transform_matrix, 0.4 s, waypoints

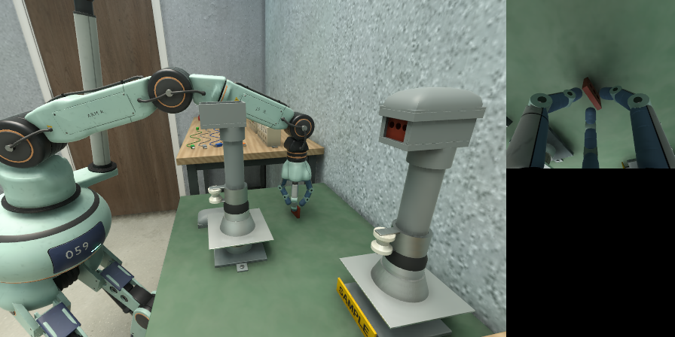R 552 361 44, 0 0 -100, 94 -33 0, 31, tips 0 -23 146, 21 12 146, -20 12 146. Base. Camera 703 -310 418, -38 86 -35, 92 40 -2
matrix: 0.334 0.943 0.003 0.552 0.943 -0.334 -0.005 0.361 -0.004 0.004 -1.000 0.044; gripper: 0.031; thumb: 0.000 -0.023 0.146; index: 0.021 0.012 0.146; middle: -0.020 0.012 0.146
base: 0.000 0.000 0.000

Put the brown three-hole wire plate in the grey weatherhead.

matrix: 0.334 0.943 0.004 0.552 0.943 -0.334 -0.004 0.361 -0.002 0.005 -1.000 0.040; gripper: 0.019; thumb: 0.000 -0.021 0.146; index: 0.018 0.011 0.146; middle: -0.017 0.010 0.146
